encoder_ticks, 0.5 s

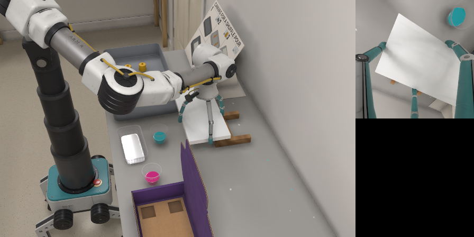R joints 56 49 -70 81 -112 80 120, 545 -269 103, 1 -1 -100, -1 100 -1, 166, tips 0 -84 202, 80 45 200, -80 45 200. Torso joints 525. Base. Camera 260 -1229 1044, 14 73 -67, 98 -19 0
2687,2600,1248,2972,778,2957,3413,166,0,-84,202,80,45,200,-80,45,200,525,0,0,2048

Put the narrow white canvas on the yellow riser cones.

2636,2611,1222,3229,719,2998,3647,151,0,-73,204,46,36,206,-46,36,206,525,0,0,2048
